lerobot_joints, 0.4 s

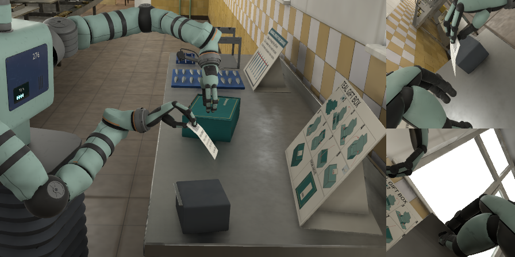R joints 45 11 -61 105 -29 -93 96, 503 51 193, 91 -2 -42, 42 10 90, 0, tips 12 36 103, 17 42 105, 3 43 105. L joints 83 72 -75 95 133 -62 -16, 517 201 195, 0 0 -100, -40 91 0, 40, tips 13 -13 105, 18 -66 105, 3 -65 105. Torso joints 299. Base. Camera 699 -955 610, -17 91 -39, 98 20 3
{"right_j1.pos": 44.5, "right_j2.pos": 10.8, "right_j3.pos": -61.0, "right_j4.pos": 104.7, "right_j5.pos": -28.8, "right_j6.pos": -92.5, "right_j7.pos": 96.1, "right_grip.pos": 0, "right_thumb_x.pos": 12.0, "right_thumb_y.pos": 36.2, "right_thumb_z.pos": 102.8, "right_index_x.pos": 17.2, "right_index_y.pos": 42.4, "right_index_z.pos": 105.0, "right_middle_x.pos": 3.3, "right_middle_y.pos": 43.4, "right_middle_z.pos": 104.6, "left_j1.pos": 83.2, "left_j2.pos": 72.0, "left_j3.pos": -75.0, "left_j4.pos": 95.2, "left_j5.pos": 133.1, "left_j6.pos": -61.6, "left_j7.pos": -16.0, "left_grip.pos": 50, "left_thumb_x.pos": 12.6, "left_thumb_y.pos": -12.8, "left_thumb_z.pos": 104.7, "left_index_x.pos": 17.6, "left_index_y.pos": -65.8, "left_index_z.pos": 105.5, "left_middle_x.pos": 3.3, "left_middle_y.pos": -65.2, "left_middle_z.pos": 105.0, "t1.pos": 299.3, "forward.pos": 0.0, "left.pos": 0.0, "turn_left.pos": 0.0}

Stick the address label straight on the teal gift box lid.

{"right_j1.pos": 44.6, "right_j2.pos": 10.7, "right_j3.pos": -61.1, "right_j4.pos": 104.7, "right_j5.pos": -28.8, "right_j6.pos": -92.6, "right_j7.pos": 96.0, "right_grip.pos": 0, "right_thumb_x.pos": 18.5, "right_thumb_y.pos": 62.3, "right_thumb_z.pos": 87.7, "right_index_x.pos": 15.8, "right_index_y.pos": 20.9, "right_index_z.pos": 92.8, "right_middle_x.pos": 4.3, "right_middle_y.pos": 31.4, "right_middle_z.pos": 97.6, "left_j1.pos": 83.1, "left_j2.pos": 72.2, "left_j3.pos": -75.0, "left_j4.pos": 95.3, "left_j5.pos": 133.2, "left_j6.pos": -61.6, "left_j7.pos": -16.1, "left_grip.pos": 49, "left_thumb_x.pos": 12.4, "left_thumb_y.pos": -12.0, "left_thumb_z.pos": 104.2, "left_index_x.pos": 17.6, "left_index_y.pos": -65.7, "left_index_z.pos": 105.5, "left_middle_x.pos": 3.2, "left_middle_y.pos": -65.3, "left_middle_z.pos": 105.0, "t1.pos": 299.3, "forward.pos": -6.4, "left.pos": 113.2, "turn_left.pos": 0.2}
